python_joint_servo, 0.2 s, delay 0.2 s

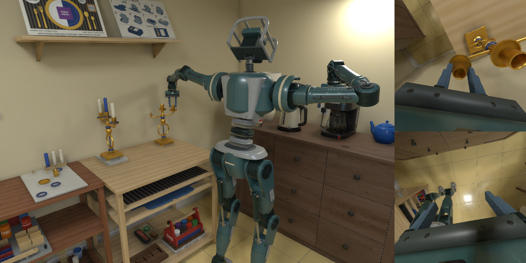R joints 114 84 -88 129 -71 108 -131, 300 -335 409, 0 0 -100, 0 -100 0, 110. L joints 2 106 -53 39 -38 75 162, 166 805 292, 0 0 -100, -75 66 0, 35. Torso joints 480. Base. Camera -1181 -810 696, 68 68 -28, 70 -71 -2
right.servo_j([1.996, 1.465, -1.540, 2.257, -1.234, 1.884, -2.295])
right.gripper.move(0.110)
left.servo_j([0.034, 1.843, -0.930, 0.681, -0.670, 1.307, 2.836])
left.gripper.move(0.035)
torso.move(0.480)
base.move(0.000, 0.000, 0.000)

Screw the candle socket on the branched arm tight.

right.servo_j([1.997, 1.466, -1.539, 2.258, -1.234, 1.885, -2.295])
left.servo_j([0.108, 1.822, -0.920, 0.667, -0.755, 1.333, 2.147])
left.gripper.move(0.016)
